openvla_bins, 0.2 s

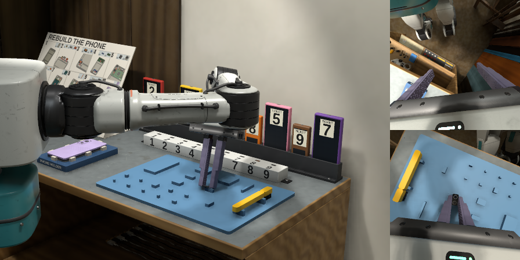R 33 130 1601, -16 99 -3, -91 -14 40, 18. L -626 -28 1557, -1 95 31, -100 0 -3, 128. Camera 639, 1 -95 -31

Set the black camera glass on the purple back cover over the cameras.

127 115 125 128 128 128 30 128 128 128 128 128 128 255
